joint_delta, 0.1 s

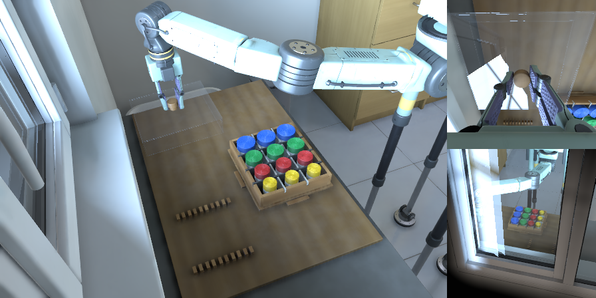R joints 3 102 91 51 80 97 38, 813 -320 140, 0 0 -100, -100 4 0, 30. Torso joints 618. Base. Camera 950 540 781, -22 -68 -70, -93 37 -7

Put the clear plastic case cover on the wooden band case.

R460526484557479517402488 B500500500
